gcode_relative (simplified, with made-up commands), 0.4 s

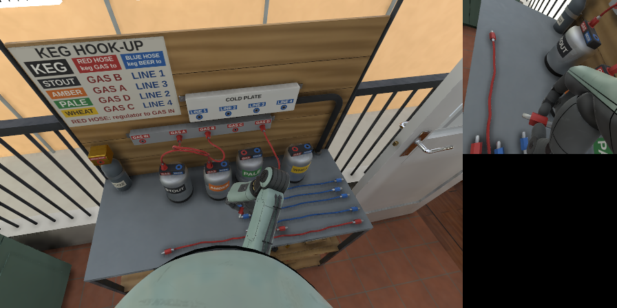R 472 -80 149, -7 -13 -99, 48 86 -15, 5, tips 22 39 128, 24 71 130, 8 54 76, -14 52 68. Base. Camera 106 -6 953, 63 -5 -78, -9 -100 0

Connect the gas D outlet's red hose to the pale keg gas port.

G91 G1 X19.6 Y-11.6 Z59.1 A-7.0 B-14.8 C-0.6 S0.0
